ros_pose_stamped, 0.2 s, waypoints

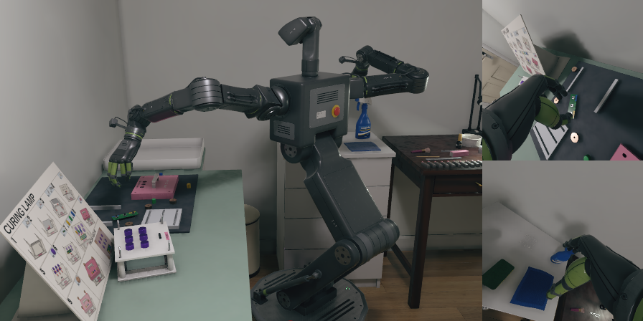R 219 -565 259, 2 -1 -100, 74 -67 2, 96, tips 15 -12 123, 21 106 124, 4 106 125, -13 107 122, -28 104 102. L 208 707 127, 0 1 -100, 42 -91 0, 37, tips 15 -21 124, 24 -73 125, 7 -73 125, -10 -40 66, -21 -39 59. Base. Camera -1147 1341 661, 72 -62 -31, -65 -76 -2
right_pose: {position: {x: 0.2194, y: -0.5646, z: 0.2587}, orientation: {x: 0.913, y: 0.408, z: 0.007, w: 0.009}}
right_gripper: {position: 0.0960}
right_thumb: {thumb_x: 0.0150, thumb_y: -0.0121, thumb_z: 0.1231}
right_index: {index_x: 0.0211, index_y: 0.1057, index_z: 0.1242}
right_middle: {middle_x: 0.0040, middle_y: 0.1063, middle_z: 0.1253}
right_ring: {ring_x: -0.0125, ring_y: 0.1067, ring_z: 0.1216}
right_little: {little_x: -0.0282, little_y: 0.1044, little_z: 0.1022}
left_pose: {position: {x: 0.2078, y: 0.7070, z: 0.1272}, orientation: {x: -0.976, y: -0.216, z: -0.003, w: 0.002}}
left_gripper: {position: 0.0372}
left_thumb: {thumb_x: 0.0150, thumb_y: -0.0206, thumb_z: 0.1242}
left_index: {index_x: 0.0242, index_y: -0.0730, index_z: 0.1253}
left_middle: {middle_x: 0.0067, middle_y: -0.0727, middle_z: 0.1253}
left_ring: {ring_x: -0.0095, ring_y: -0.0398, ring_z: 0.0657}
left_little: {little_x: -0.0209, little_y: -0.0389, little_z: 0.0594}
base: {forward: 0.0000, left: 0.0000, turn_left: 0.000}

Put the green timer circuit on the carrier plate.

right_thumb: {thumb_x: 0.0149, thumb_y: -0.0120, thumb_z: 0.1231}
right_index: {index_x: 0.0211, index_y: 0.1056, index_z: 0.1243}
right_ring: {ring_x: -0.0126, ring_y: 0.1067, ring_z: 0.1216}
left_pose: {position: {x: 0.1950, y: 0.7142, z: 0.1256}, orientation: {x: -0.937, y: -0.350, z: -0.003, w: 0.002}}
left_gripper: {position: 0.0370}
left_thumb: {thumb_x: 0.0151, thumb_y: -0.0204, thumb_z: 0.1242}
left_index: {index_x: 0.0242, index_y: -0.0730, index_z: 0.1252}
left_middle: {middle_x: 0.0067, middle_y: -0.0728, middle_z: 0.1252}
left_ring: {ring_x: -0.0096, ring_y: -0.0407, ring_z: 0.0653}
left_little: {little_x: -0.0207, little_y: -0.0388, little_z: 0.0594}
base: {forward: -0.0001, left: 0.0001, turn_left: 0.000}
